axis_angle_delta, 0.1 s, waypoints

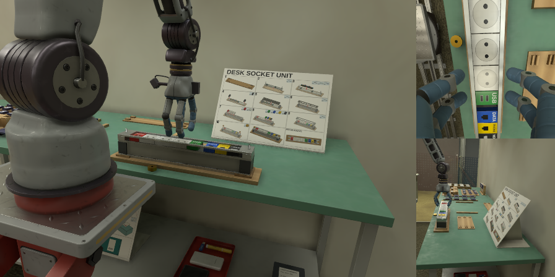R 623 -82 114, 0 0 -100, 100 0 0, 55, tips 18 -35 146, 18 36 146, -18 36 146, -18 -36 146. Base. Camera -65 -368 322, 91 27 -30, 30 -95 4

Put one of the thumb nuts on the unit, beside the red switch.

position: -0.5 9.2 0.8; rotation: 0.79 0.62 0.04 0.1; gripper: 4.4; thumb: 0.0 0.8 0.0; index: 0.0 -0.6 0.0; middle: 0.0 -0.6 0.0; ring: 0.0 0.6 0.0
